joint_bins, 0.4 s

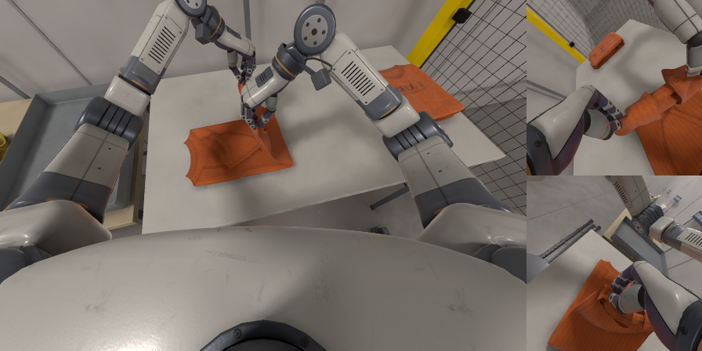R joints 64 23 -52 103 92 -88 -32, 449 11 1037, -1 2 -100, -25 97 2, 0, tips 15 44 121, 18 60 125, 4 57 125, -12 52 122, -28 54 109. L joints 69 20 -46 72 81 -85 -35, 636 60 1037, 0 -2 -100, -25 97 -2, 0, tips 15 -36 124, 22 -51 126, 1 -51 126, -13 -47 122, -28 -49 110. Torso joints 702. Base. Head 0 63. Camera 113 1 1393, 45 0 -89, 0 -100 0

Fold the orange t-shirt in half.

128 129 129 128 129 128 127 0 128 128 128 128 128 128 128 128 128 128 128 128 128 128 128 128 127 127 127 128 128 128 0 128 128 128 128 128 128 128 128 128 128 128 128 128 128 128 128 117 175 128 128 128
